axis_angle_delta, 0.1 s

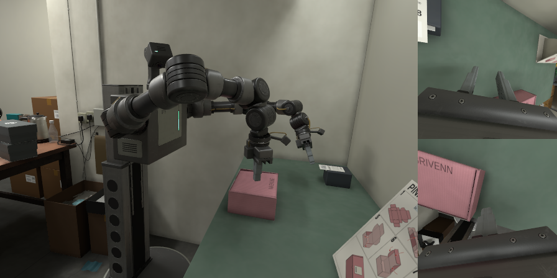R 556 -175 182, -1 14 -99, 53 -84 -12, 0. L 748 244 141, 35 -48 -80, -11 -87 47, 38. Base. Camera 663 -970 493, -33 92 -23, 94 34 3

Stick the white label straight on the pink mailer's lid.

right position: 0.0 -0.1 -0.1; rotation: 0.47 0.18 0.87 0.2
left position: 1.0 3.3 0.3; rotation: -0.28 0.24 0.93 19.3
base: 0.0 0.0 0.0
